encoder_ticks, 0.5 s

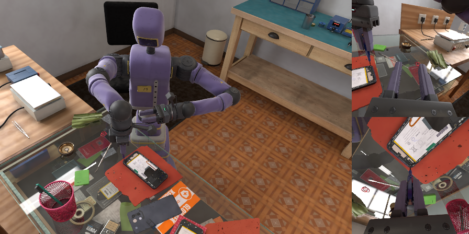R joints 120 12 -108 46 114 -97 114, 477 -90 86, 0 -1 -100, 99 14 0, 9. L joints 80 58 -81 131 141 -3 118, 338 -23 103, 26 -97 0, -97 -26 0, 28. Torso joints 284. Camera 1036 -11 788, -71 11 -69, 7 99 9
3417,2180,822,2575,3348,949,3350,9,2962,2708,1123,3540,3657,2014,3390,28,284

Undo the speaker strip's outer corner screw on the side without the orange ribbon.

3392,2187,883,2575,3294,927,2637,0,2963,2709,1122,3541,3657,2015,3390,28,284
